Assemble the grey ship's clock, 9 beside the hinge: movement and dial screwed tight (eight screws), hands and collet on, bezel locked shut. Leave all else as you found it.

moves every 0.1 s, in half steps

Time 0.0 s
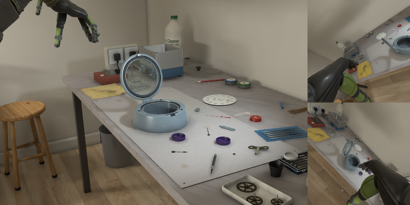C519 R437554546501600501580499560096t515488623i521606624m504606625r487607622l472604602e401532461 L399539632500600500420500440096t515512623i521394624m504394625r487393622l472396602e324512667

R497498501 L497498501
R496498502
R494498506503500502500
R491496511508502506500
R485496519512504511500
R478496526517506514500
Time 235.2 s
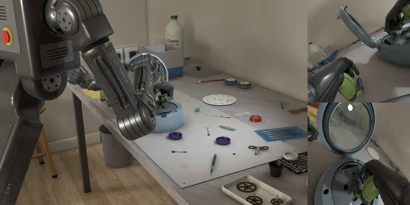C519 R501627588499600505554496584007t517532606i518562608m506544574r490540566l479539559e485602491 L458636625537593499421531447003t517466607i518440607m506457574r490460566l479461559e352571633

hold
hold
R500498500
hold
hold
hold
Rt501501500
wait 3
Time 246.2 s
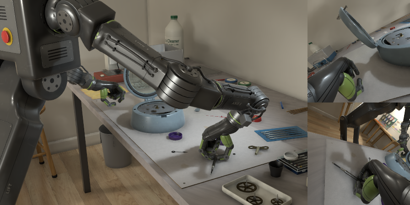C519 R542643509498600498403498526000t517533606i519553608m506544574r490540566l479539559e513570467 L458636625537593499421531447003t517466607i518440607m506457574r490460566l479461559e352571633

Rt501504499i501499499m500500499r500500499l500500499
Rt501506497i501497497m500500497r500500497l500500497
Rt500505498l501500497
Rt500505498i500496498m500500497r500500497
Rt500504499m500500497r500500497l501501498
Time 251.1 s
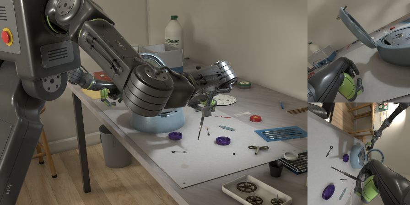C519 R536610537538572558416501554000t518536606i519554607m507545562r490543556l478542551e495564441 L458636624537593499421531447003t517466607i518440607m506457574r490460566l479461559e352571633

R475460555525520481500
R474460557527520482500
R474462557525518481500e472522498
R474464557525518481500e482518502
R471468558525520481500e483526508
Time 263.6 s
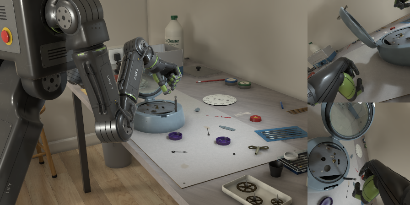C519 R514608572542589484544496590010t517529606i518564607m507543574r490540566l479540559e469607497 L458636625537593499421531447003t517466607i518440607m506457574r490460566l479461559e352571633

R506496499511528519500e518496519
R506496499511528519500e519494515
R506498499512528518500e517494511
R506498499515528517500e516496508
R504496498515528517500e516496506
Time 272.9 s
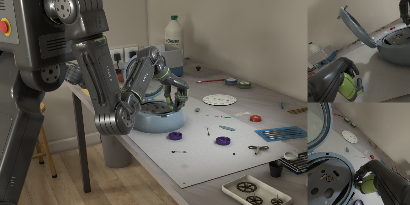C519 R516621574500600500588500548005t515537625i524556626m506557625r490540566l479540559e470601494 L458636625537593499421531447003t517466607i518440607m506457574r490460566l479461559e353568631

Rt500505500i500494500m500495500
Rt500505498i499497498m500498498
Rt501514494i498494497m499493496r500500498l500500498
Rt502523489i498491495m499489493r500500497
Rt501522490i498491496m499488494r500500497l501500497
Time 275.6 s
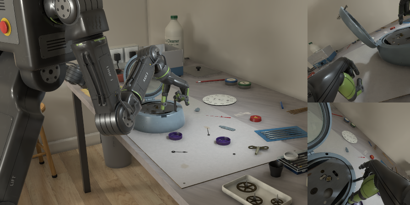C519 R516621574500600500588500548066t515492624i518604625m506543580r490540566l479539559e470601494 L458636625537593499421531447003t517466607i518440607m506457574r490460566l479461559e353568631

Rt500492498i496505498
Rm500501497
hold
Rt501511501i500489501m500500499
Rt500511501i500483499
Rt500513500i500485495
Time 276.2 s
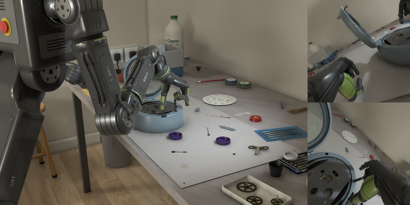C519 R516621574500600500588500548057t515497624i515594625m506544575r490540566l479539559e470601494 L458636625537593499421531447003t517466607i518440607m506457574r490460566l479461559e353568631

Rt500510495i501485483
Rt500512489i501488485
Rt501512484i501490490
Rt501510487i501490498
Rt501512493i501488500
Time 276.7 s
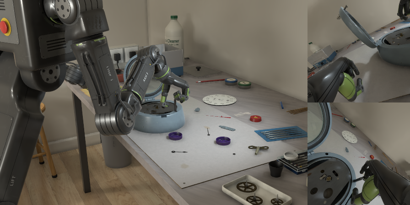C519 R516621574500600500588500548028t516516609i517573608m506544574r490540566l479539559e470601494 L458636625537593499421531447003t517466607i518440607m506457574r490460566l479461559e353568631

Rt501510498i501495500
Rt501511499i501495500
hold
Rt500501500i500498500
Rt500500498i501493497m500500498r500500499l500500499
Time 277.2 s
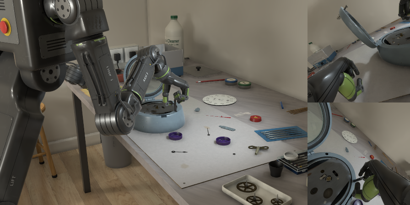C519 R516621574500600500588500548010t517529606i518564608m506544574r490540566l479539559e470601494 L458636625537593499421531447003t517466607i518440607m506457574r490460566l479461559e353568631

Rt500499500i500499500m499500500r500499500l500499500
Rt500504498i500495498m500500499r500500499
Rt501512496i501491496m500500497r500500497l500500498
Rt500501501i499502501m500500501r500500501l500500501
Rm500500502r500500501
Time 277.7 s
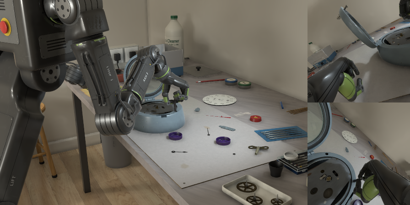C519 R516621574500600500588500548000t518535604i519557605m506543572r490540564l479539558e470601494 L458636625537593499421531447003t517466607i518440607m506457574r490460566l479461559e353568631

Ri499508503
Ri500503501
hold
R499502497
R501510498
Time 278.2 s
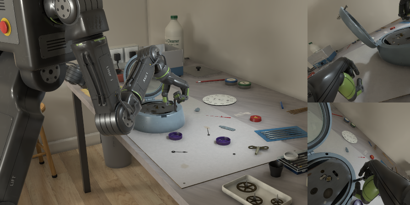C519 R516621574500600500588500548008t517531607i518564608m506543574r490540566l478539560e470601494 L458636625537593499421531447003t517466607i518440607m506457574r490460566l479461559e353568631

R501516498
R499516497
R498516499
R498518499
R498512499
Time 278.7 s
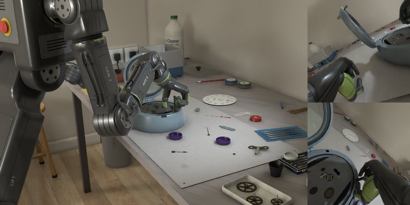C519 R516626574500600500588500548008t517530607i518564608m506543574r490540566l478539560e468601493 L458636625537593499421531447003t517466607i518440607m506457574r490460566l479461559e353568631

hold
R501500498
hold
hold
Rt500505500i500495500
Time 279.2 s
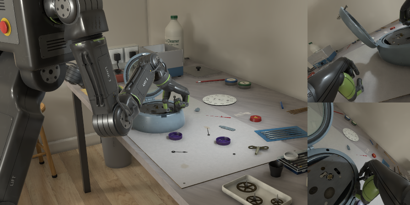C519 R516627574500600500588500548008t517531607i518564608m506543574r490540566l478539560e468601493 L458636625537593499421531447003t517466607i518440607m506457574r490460566l479461559e353568631

hold
Ri500494500
Ri501494500
Rt500501500i501494500
R498498499t500497500i501494499
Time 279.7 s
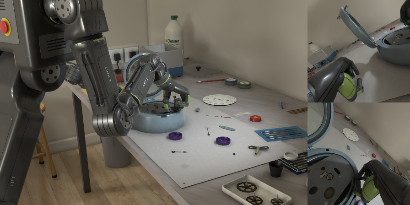C519 R516627574500600500588500548000t517535607i519555609m506543574r490540566l478539560e468601493 L458636625537593499421531447003t517466607i518440607m506457574r490460566l479461559e353568631

Rt500499499i500498498l500500499
Rt501504497i501496496m500500498r500500498l501501498
Rt501507496i501493495m500500497r500500497l501500497
Rm500500497r500500497l501501497
Rt501506498i502492496m500500497r500500497
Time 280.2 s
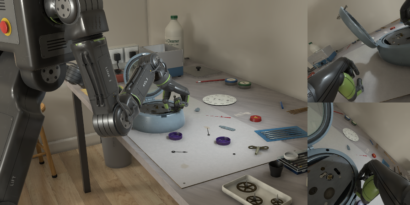C519 R516627574500600500588500548000t518536605i519555608m506543571r490540563l479540556e468601493 L458636625537593499421531447003t517466607i518440607m506457574r490460566l479461559e353568631

Rm500500497r500500497l500500498
Rm500500497r500500497l500500498
Ri500491495m500500497r500500497l500500498
Ri500491495m500500497r500501497l500501498
hold
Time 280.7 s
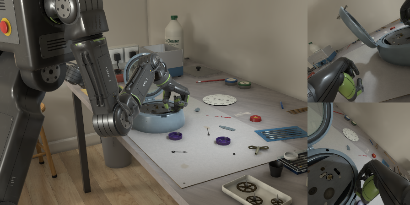C519 R516627574501600500588500548000t518536606i519555608m506544566r490541558l479540553e468601493 L458636625537593499421531447003t517466607i518440607m506457574r490460566l479461559e353568631

Rm500500497r500501498l500501498
hold
hold
R498496499m500501499r499501499l500501499
R502496501
hold
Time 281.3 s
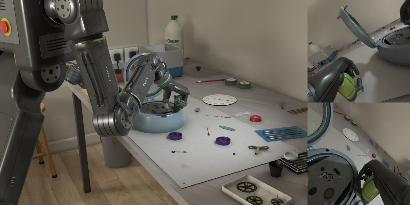C519 R517627574500600500588500548000t518536606i519554608m506544563r490542556l478542551e469601493 L458636625537593499421531447003t517466607i518440607m506457574r490460566l479461559e353568631

Rt500503498i502494496r500502499
Rt499501499i501496497r500501500
Rm500500501r500500501l501499501
hold
Rm500500502r500500501
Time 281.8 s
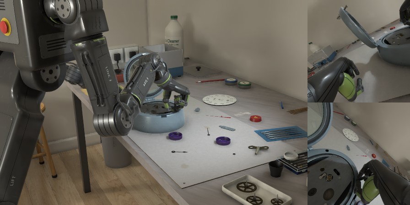C519 R517626574500600500588500548000t517535606i519554608m506544564r490542557l479541552e469601493 L458636625537593499421531447003t517466607i518440607m506457574r490460566l479461559e353568631

R499496497
R499484497
R499472497
R500466500
R498466499
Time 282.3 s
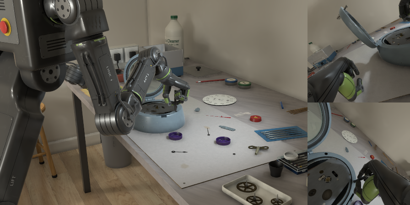C519 R517621574500600500588500548000t517535606i519554608m506544565r490542557l479541552e470601494 L458636625537593499421531447003t517466607i518440607m506457574r490460566l479461559e353568631

R498466499
R501464498
R501466498
R498466499
R498466499
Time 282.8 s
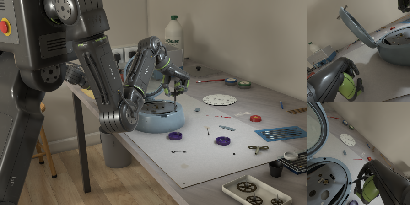C519 R517612574500600500588500548000t517535606i519554608m506544565r490542557l479541552e472600498 L458636625537593499421531447003t517466607i518440607m506457574r490460566l479461559e353568631

R499468497
R499480497
hold
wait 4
Rt501504499i501495498
Ri501495497m500500499
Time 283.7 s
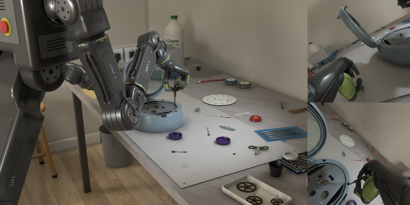C519 R517609574500600500588500548000t517535606i519554608m506544565r490542557l479541552e473600500 L458636625537593499421531447003t517466607i518440607m506457574r490460566l479461559e353568631

Rt501505498i501494497m500500498r500500499l500501499
Rt500505498r500501499
hold
hold
R493494503506476492500m500501500
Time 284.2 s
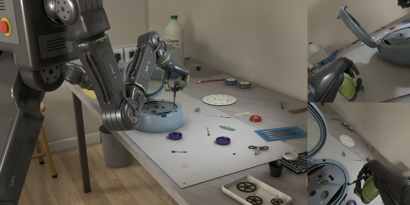C519 R517609574500600500588500548000t518536606i519553608m506544563r490543556l478542551e473600500 L458636625537593499421531447003t517466607i518440607m506457574r490460566l479461559e353568631

R488490507511450483500e524492435
R492490509511436488500t500506498i501493496
R499494512505432496500t501507497i502492495
R504498515503432499500t501508496i502491494
R503498517502432501500t501510495i501490493
